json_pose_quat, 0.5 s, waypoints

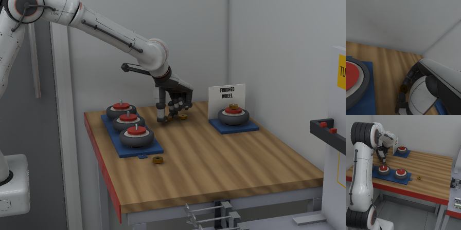R 668 183 0, 0 -1 -100, 68 73 -1, 12, tips 24 42 155, 25 89 157, 9 62 106, -14 57 94, -30 55 85. Base. Camera 220 -1579 590, 24 92 -30, 97 -26 -2
{"arm": {"position": [0.668, 0.183, 0.000], "rotation": [0.000, -0.365, -0.931, 0.003], "gripper": 0.012, "thumb": [0.024, 0.042, 0.155], "index": [0.025, 0.089, 0.157], "middle": [0.009, 0.062, 0.106], "ring": [-0.014, 0.057, 0.094], "little": [-0.030, 0.055, 0.085]}, "base": [0.000, 0.000, 0.000]}

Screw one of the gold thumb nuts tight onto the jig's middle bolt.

{"arm": {"position": [0.663, 0.180, 0.012], "gripper": 0.000, "thumb": [0.025, 0.048, 0.152], "index": [0.026, 0.083, 0.154], "middle": [0.009, 0.062, 0.097], "ring": [-0.014, 0.057, 0.087], "little": [-0.029, 0.056, 0.078]}, "base": [0.000, 0.000, 0.001]}
